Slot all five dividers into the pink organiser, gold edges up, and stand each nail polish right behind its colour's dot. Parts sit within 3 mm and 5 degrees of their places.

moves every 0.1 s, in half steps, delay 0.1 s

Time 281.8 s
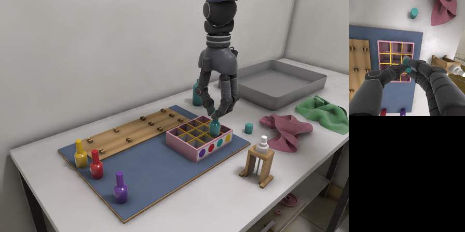C529 R530590426505600495569493428002t500487677i515510678m485511679e623455430

R499508497
R499508497
R499508497
R498508499
R498508499
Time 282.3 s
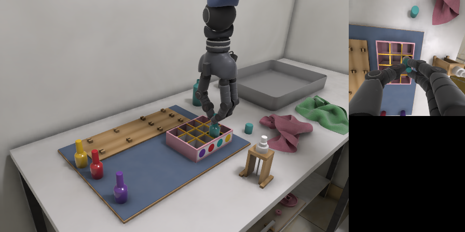C529 R530593426505600495569493428002t500487677i515510678m485511679e623457430

R499508497
R499508497
R499508497
R499506497
R499506497
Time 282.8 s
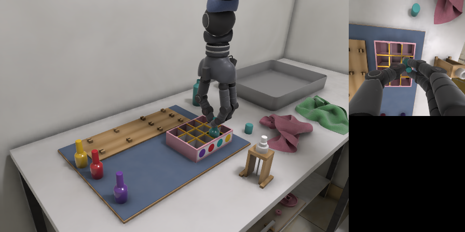C529 R530596426505600495569493428002t500487677i515510678m485511679e622459431

R499508497
R499510497
R499508497e495506501
R499508497
R499506497
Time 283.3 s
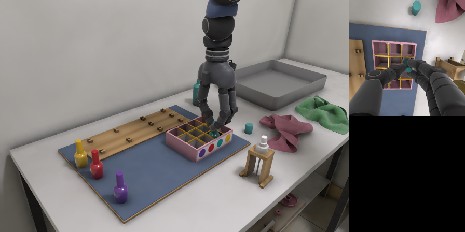C529 R530599426505600495569493428002t500487677i515510678m485511679e621460432

hold
R499496497
hold
hold
hold
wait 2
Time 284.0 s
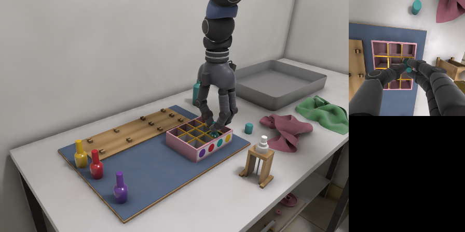C529 R530599426505600495569493428001t500487676i515510678m485511679e621460432

R498500499t500504498i500499499m500496498
R498502499t500499499i500503499m500501498
R499504497t500494500i500508500m500507499
R499504497t500492501i500509501m500508500
R499504497t500492501i500509501m500508501
Rt500496500i500505500
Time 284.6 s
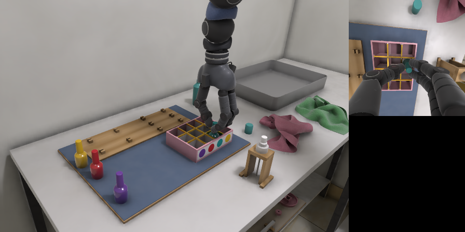C529 R530601426505600495569493428011t500482676i515516678m485516678e621461432

R499496497i500502500m500502500
R499488497
R499478497
R499470497
R496468495
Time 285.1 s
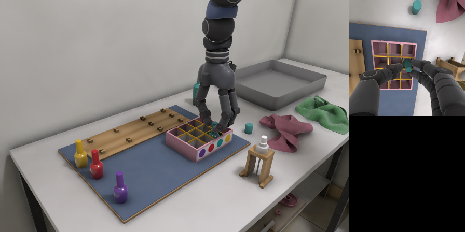C529 R530599426505600495569493428020t500478676i515521678m485520678e621460432

R488470489
R474478473
R456488456e457496494
R435496436e433500492
R419498417e416506489
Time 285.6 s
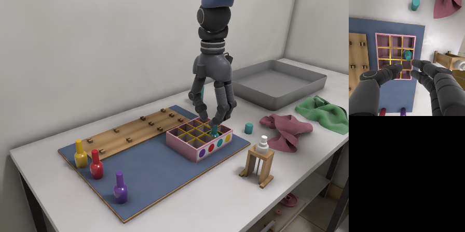C529 R524593421505600495569493428020t500478676i515521678m485520678e617457430

R408498406502500501500e405510485
R404498402e401510480
R405498404e401510476
R403498403499500502500e399514472
R403498403e401514467
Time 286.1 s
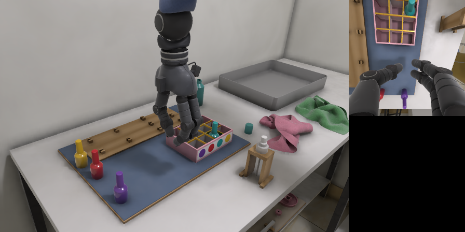C529 R500593397505600496569494428020t500478676i515521678m485520678e591458424

R405498404501500503500e402514462
R416498413e413514462
R429498427e428514466
R451500449
R469500469
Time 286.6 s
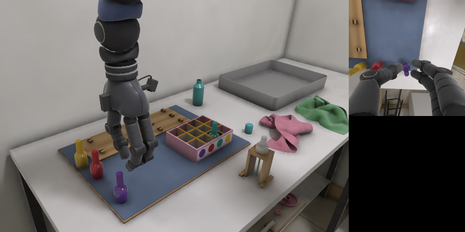C529 R476593374504600497569495428020t500478676i515521678m485521678e565460413

R486502485
R495504493
hold
R501500498
hold
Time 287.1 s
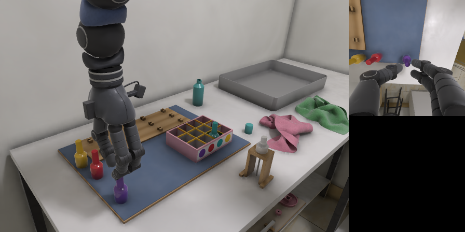C529 R471594369503600497569495428020t500478676i515521678m485521678e560462411

hold
hold
R500502500
R502508501502500501500
R503514502
R502518501
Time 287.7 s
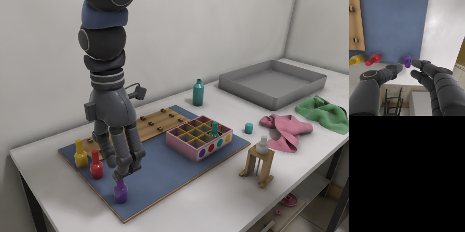C529 R472595370503600497569496428020t500478676i515521678m485521678e560462411

R500520500
R501520498t500504500i500496500m500496500
R501514498i500495500m500495500
R499508497t500504500i500495500m500495500
R499504497t500504500i500495500m500495500
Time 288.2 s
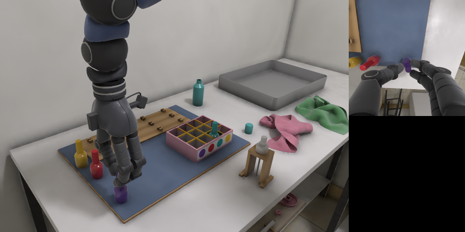C529 R472601370503600497569496428012t500482676i515517678m485516678e559466412

Rt500504500i500495500m500495500
Rt500504500i500495500m500495500
Rt500499500i500495500m500498500
Rt500499500i500495500m500500499
Rt500502499i500499499m500497499
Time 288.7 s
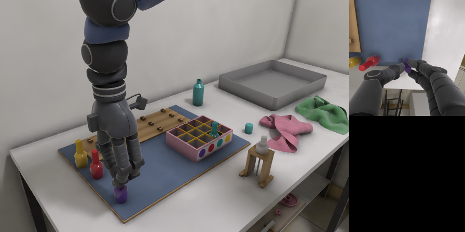C529 R472601370503600497569496428005t500484677i515510678m485513679e559466412

R500496500t500507498i500498498m500496498
R500494500t500505499i500500499m500496499
R502484501i500499499
R509472505m500496499
R523460520
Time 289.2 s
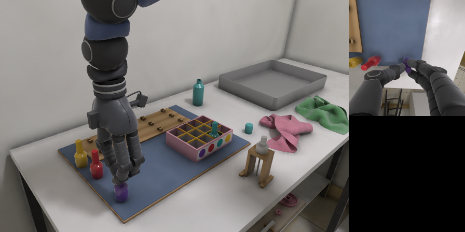C529 R472599371503600497569496428003t500486677i515510677m485513678e560466412

R539452536i500499500e551466515
R561450558498500499500e574460524
R577458574m500495498
R588472584499500497500t500504498i500498499
R592484589499500497500t500505498i500497499m500494498
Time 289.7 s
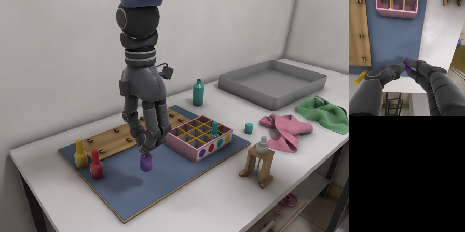C529 R487588386503600497569496428003t500486677i515510677m485512678e577456418

R592492589t500504498i500498499m500495498e600488530
R589496586499500497500i500499500m500496499
R577496574499500497500
R563498563499500497500t500503499
R544498544
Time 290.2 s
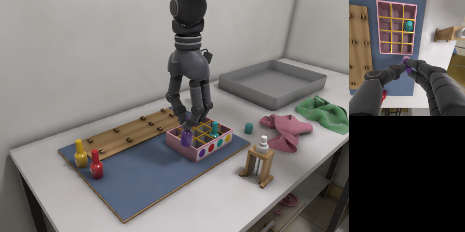C529 R511586408504600495569494428003t500486676i515510678m485513679e604454426

R526498524
R509498508
R500500500
R499504497
R499508497
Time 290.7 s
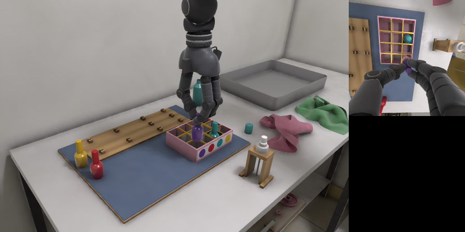C529 R516587414505600495569493428003t500486676i515509678m485512679e611454428

R499506497e495504501
R499502497e496500500
hold
R499498497
hold
hold
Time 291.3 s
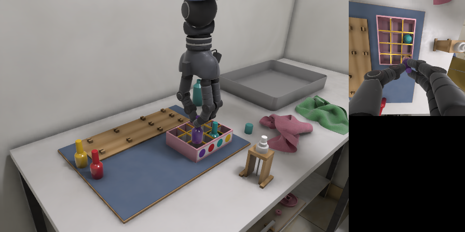C529 R516589414505600495569493428003t500486676i515509678m485512679e610454428

R498498499498500499500
R497500498497500498500
R497502498497500498500
R499504497
R499506497
R499508497
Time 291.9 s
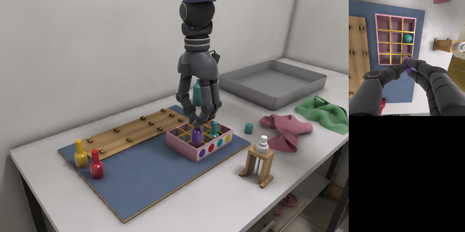C529 R516590414506600493569491428003t500486676i515509678m485512679e609456428

R499508497
R499508497
R499508497
R499508497
R499508497
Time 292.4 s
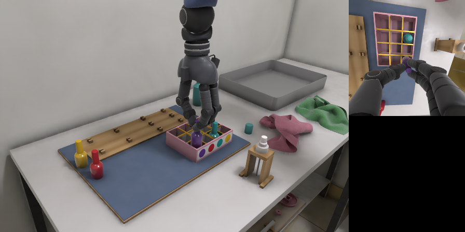C529 R516593414506600493569491428003t500486676i515509678m485512679e609458429

R499508497
R499508497
R499508497
R499508497
R499508497
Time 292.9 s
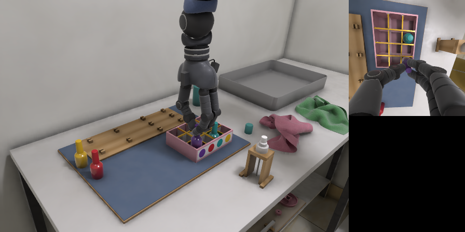C529 R516596414506600493569491428003t500486676i515509678m485512679e608460430

R499508497
R499508497
R499508497
R499508497
R498508499
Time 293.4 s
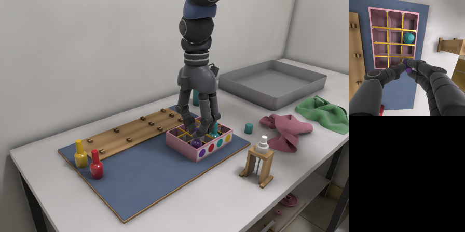C529 R516598414506600493569491428003t500486676i515509678m485512679e607461430

R498508499
R499504497
R499500497
hold
hold
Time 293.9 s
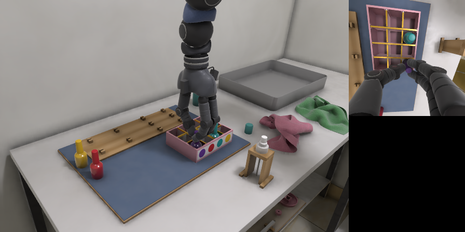C529 R516600414506600493569491428003t500486676i515509678m485512679e607463431

R499502497t500502499i500500499m500497499
R499504497t500499500i500504500m500501499
R499504497t500494500i500509500m500506499
R499506497t500493501i500510501m500507500
Rt500494500i500509501m500508500
Ri500504500m500504500
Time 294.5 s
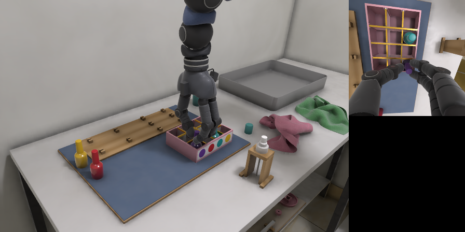C529 R516602414506600493569491428015t500480677i515518678m485518678e607464431

Ri500501500
R499490497
R499478497e505488496
R498468496e507480492
R493466496e504482493
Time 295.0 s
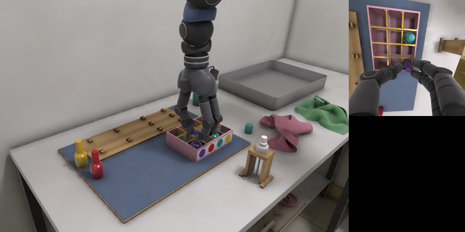C529 R516598414506600493569491428019t500478676i515520678m485520678e608461430

R488468493e497486494
R467478486500500500500e474494492
R442488476e449502489
R414496465502500501500e422508483
R392498455e403512477
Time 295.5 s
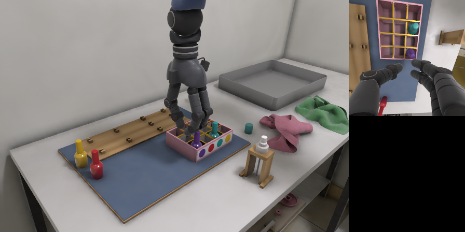C529 R507593410505600493569491428019t500478676i515520678m485520678e602458428

R381498450502500501500e392516471
R375496449503500502500e387518463
R376498448e390520458
R377500449502500504500e393520453
R386498454
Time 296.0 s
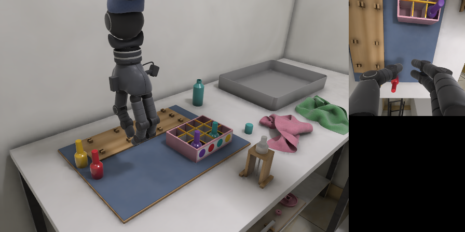C529 R474593397505600495569493428019t500478676i515520678m485520678e572462418

R404498459502500504500
R433498471
R461500484
R481502494
R496504495
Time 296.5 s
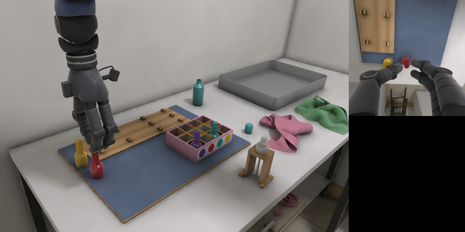C529 R454593389504600496569494428019t500478676i515520678m485520678e553465408

R501502498502500501500
hold
R501500498
hold
hold
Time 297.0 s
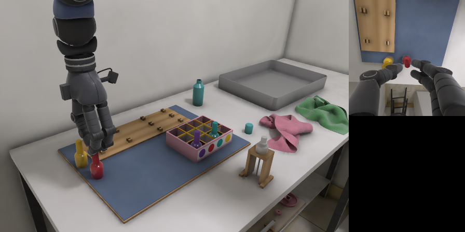C529 R454594389503600496569495428019t500478676i515520678m485520678e552466407

hold
hold
hold
R501496498
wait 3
R500502500
R498506499502500501500
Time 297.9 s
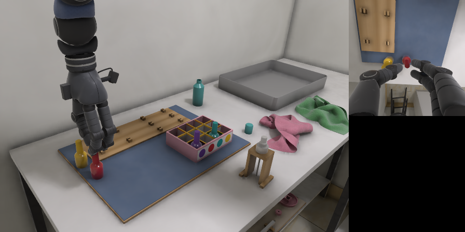C529 R454594389503600496569495428019t500478676i515520678m485520678e552466408

R498512499
R499516497
R500520500
R500518500t500504500i500496500m500496500
R501514498
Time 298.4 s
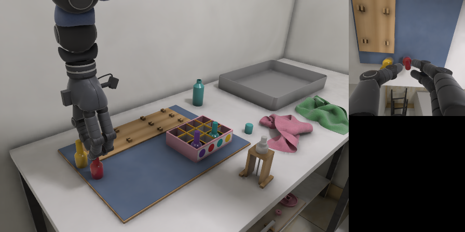C529 R454598390503600497570496428019t500478676i515520678m485520678e551469408

R501508498t500504500i500496500m500496500
Rt500504500i500495500m500496500
Rt500504500m500496500
Rt500504500i500495500m500496500
Rt500504500i500495500m500495500
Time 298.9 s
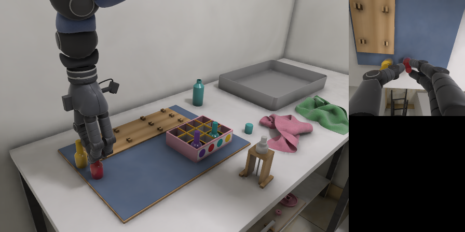C529 R454601390503600497570496428008t500484676i515514678m485515678e551470408

Rt500499500i500495500m500501500
Rt500499500i500495500m500501500
Rt500503498i500499499m500497498
R501496498t500505499m500496499
R503486499t500504499
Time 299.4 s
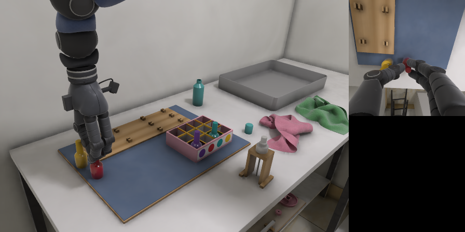C529 R454601390503600497570496428004t500485677i515509678m485514678e551470408

R511472501i500499499
R529454510t500503499i500498499e532468509
R551440520e555456517
R576434532498500499500m500496499e578452528
R598434542e599450536
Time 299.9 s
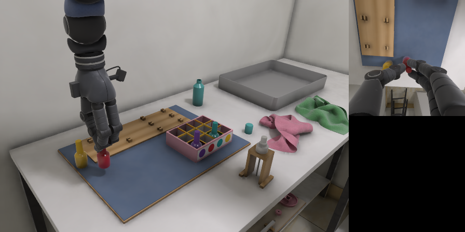C529 R460592392503600497569496428003t500486676i515509677m485514678e558463410

R612442550t500504498m500495498e610456537
R618454551t500505498i500498499e614464538
R623472551498500496500e615476536
R621484551e610484533
R618494551e608492529
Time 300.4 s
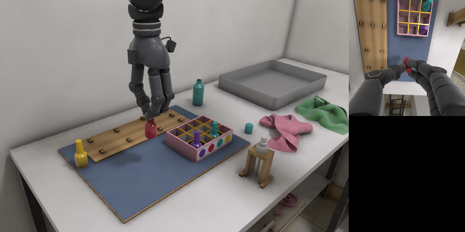C529 R490579406503600496570496428002t500487676i515509677m485513678e589451420

R615496549e606494524
R602500542498500496500e591498518
R583500536e574500512
R553508524
R531516511
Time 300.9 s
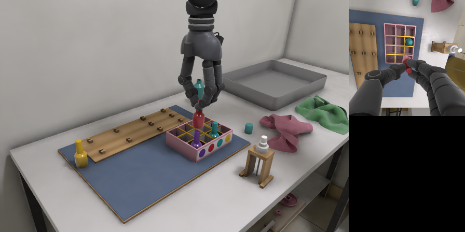C529 R519579418504600495570494428002t500487676i515509677m485513678e616449426

R512524502
R503530499
R499530497
R498524499
R499512497
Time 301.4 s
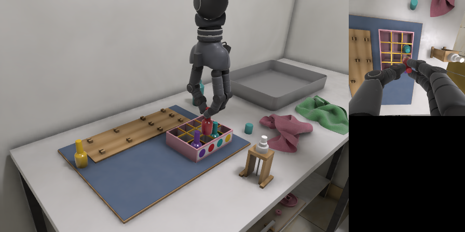C529 R523586420505600494569493428002t500487676i515509677m485513678e619454428

R499506497
Ri500499501m500494498
hold
hold
hold
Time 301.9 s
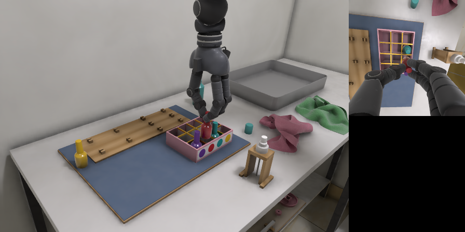C529 R523588420505600495569493428002t500487676i515509678m485513678e618455429

hold
R498496496
hold
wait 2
R498500499501500498500
R498502499501500494500
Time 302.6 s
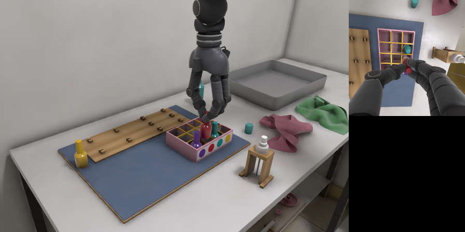C529 R523588420505600495569493428002t500487676i515509678m485513678e618455429

R498504496
R498504496
R501506498
R501506498
R499508497
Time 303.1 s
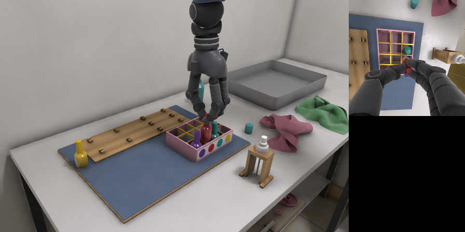C529 R523590420507600495569491428002t500487676i515509678m485513678e615456429

R498508496e490506501
R499508497e493504501
R499506497
R499506497500500500500
R498508499
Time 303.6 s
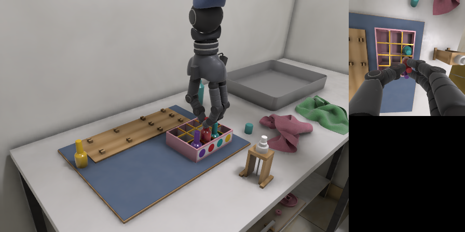C529 R523593420507600495569491428002t500487676i515509678m485513678e614457429

R498508499
R499508497
R499508497
R499508497
R499508497
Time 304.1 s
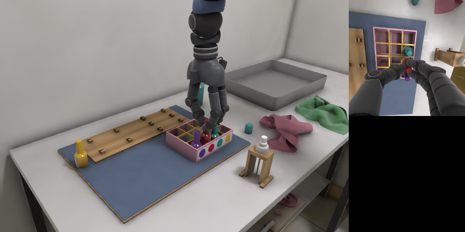C529 R523596420508600495569491428002t500487676i515509678m485513678e613459430

R499508497
R499508497
R499508497
R499508497
R499508497
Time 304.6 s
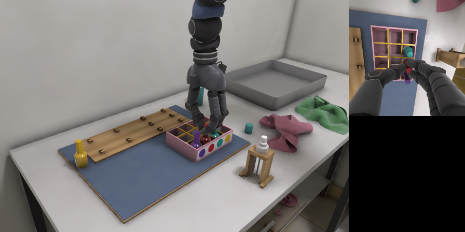C529 R523599420508600495569491428002t500487676i515509678m485513678e612461431

R499504497
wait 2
R499502497t500502500m500497499
R499504497t500499500i500499500m500499500
R499504497t500498500i500502500m500502500
R499506497t500497500i500503500m500503500
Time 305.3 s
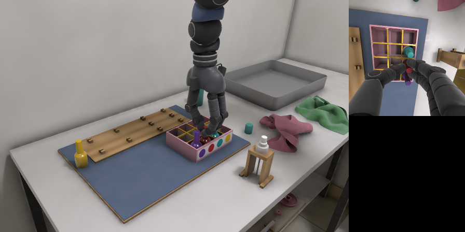C529 R523600420507600495569491428002t500486677i515509678m485513678e612462431

R499506497t500496500i500505500m500505500
Rt500493500i500511500m500508500
R499496497t500495500i500512500
R499490497i500507500m500503500
R499478497
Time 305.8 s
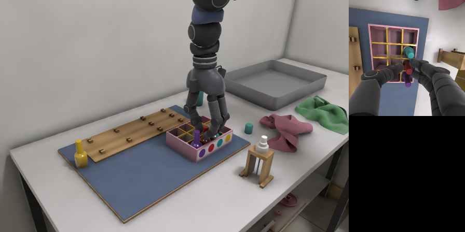C529 R523601420508600495569491428017t500479677i515518678m485520678e612463432

R499468497m500499500
R493466496m500499500
R484470496
R460480489i500499500e467490490
R436490482e440498489
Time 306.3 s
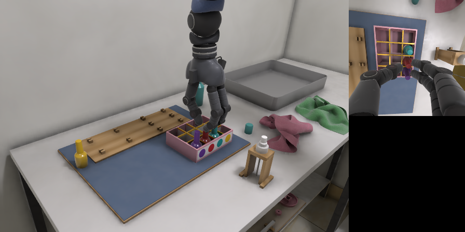C529 R521594420507600495569491428019t500479677i515521678m485521678e612459430

R406496474e416510486
R384498469502500501500e401516480
R372498466502500504500e390520474
R367496463e387520468
R367498463e386524462
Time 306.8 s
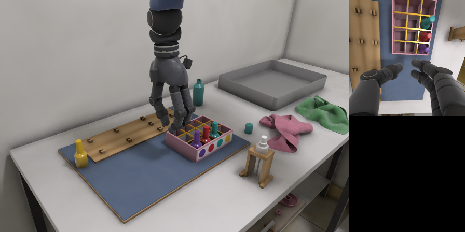C529 R492593413507600495569492428019t500479677i515520678m485520678e582461422

R365498462502500504500e385526455
R364498464e389524448
R367498466502500504500e390526442
R380498468e401528444
R399498472502500504500e417526448
